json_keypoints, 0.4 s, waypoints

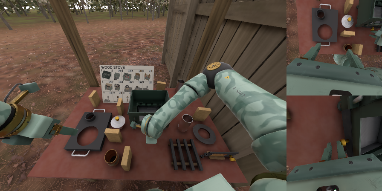R 397 -136 67, 29 -10 -95, 90 -30 31, 18. L 403 194 293, 30 -16 -94, -48 -88 0, 85. Base. Head -17 43. Camera 170 -24 598, 70 -22 -68, -30 -96 0
{"right": {"points": [362.2, -123.0, 181.5, 380.0, -129.9, 61.6, 414.0, -141.1, 73.1]}, "left": {"points": [366.3, 213.9, 406.0, 377.7, 148.1, 293.4, 427.7, 240.1, 293.5]}, "base": [0.0, 0.0, 0.000], "head": [-0.300, 0.752]}

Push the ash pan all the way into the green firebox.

{"right": {"points": [361.4, -123.2, 183.9, 379.5, -129.9, 64.0, 413.6, -141.3, 75.7]}, "left": {"points": [367.3, 214.8, 406.5, 377.5, 148.4, 294.1, 428.8, 239.6, 293.7]}, "base": [0.1, 0.0, 0.000], "head": [-0.298, 0.756]}
